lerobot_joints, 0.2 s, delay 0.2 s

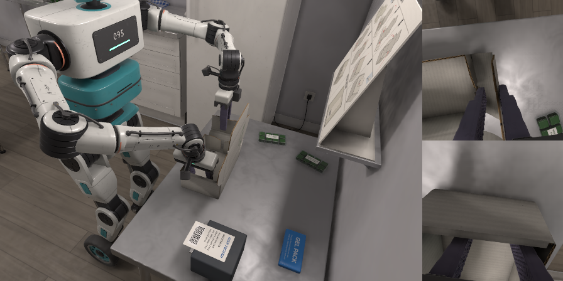R joints 82 34 -104 86 100 -56 -45, 491 -86 18, -1 36 -93, -100 -4 0, 56. L joints 80 24 -80 88 79 -98 65, 489 107 116, -1 5 -100, -6 100 5, 21. Torso joints 393. Base. Camera 770 -697 741, -29 71 -64, 91 42 5
{"right_j1.pos": 82.3, "right_j2.pos": 33.6, "right_j3.pos": -104.2, "right_j4.pos": 86.3, "right_j5.pos": 100.1, "right_j6.pos": -55.6, "right_j7.pos": -45.1, "right_grip.pos": 44, "left_j1.pos": 79.6, "left_j2.pos": 24.0, "left_j3.pos": -80.0, "left_j4.pos": 87.6, "left_j5.pos": 79.4, "left_j6.pos": -98.2, "left_j7.pos": 65.4, "left_grip.pos": 16, "t1.pos": 393.0, "forward.pos": 0.0, "left.pos": 0.0, "turn_left.pos": 0.0}

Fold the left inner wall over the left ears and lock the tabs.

{"right_j1.pos": 81.0, "right_j2.pos": 32.8, "right_j3.pos": -104.8, "right_j4.pos": 85.5, "right_j5.pos": 99.5, "right_j6.pos": -54.4, "right_j7.pos": -45.2, "right_grip.pos": 44, "left_j1.pos": 69.3, "left_j2.pos": 49.4, "left_j3.pos": -66.2, "left_j4.pos": 97.5, "left_j5.pos": 92.1, "left_j6.pos": -82.6, "left_j7.pos": 47.9, "left_grip.pos": 39, "t1.pos": 392.0, "forward.pos": 0.1, "left.pos": 0.1, "turn_left.pos": 0.0}
